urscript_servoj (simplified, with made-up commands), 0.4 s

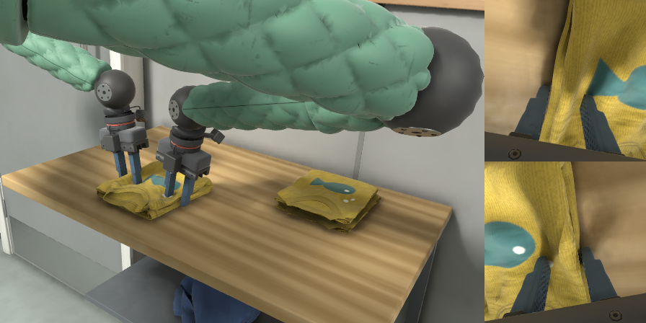R joints 73 38 -101 110 72 -65 75, 657 -54 839, 0 18 -98, 1 -98 -18, 36. L joints 79 40 -109 111 74 -59 75, 656 92 838, 0 -17 -98, 1 -98 17, 36. Torso joints 782. Base. Camera -13 -658 1283, 78 51 -37, 56 -82 5
right: servoj([1.2713, 0.6653, -1.7628, 1.9173, 1.2490, -1.1273, 1.3032])
right: rq_move(172)
left: servoj([1.3857, 0.7041, -1.9088, 1.9355, 1.2998, -1.0329, 1.3011])
left: rq_move(172)
set_torso([0.782])
set_base([0.000, 0.000, 0.0000])

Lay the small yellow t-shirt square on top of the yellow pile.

right: servoj([1.2724, 0.6539, -1.7640, 1.9111, 1.2500, -1.1392, 1.3093])
right: rq_move(185)
left: servoj([1.3836, 0.6984, -1.9067, 1.9337, 1.2941, -1.0322, 1.3065])
left: rq_move(186)
set_base([0.000, 0.000, 0.0001])
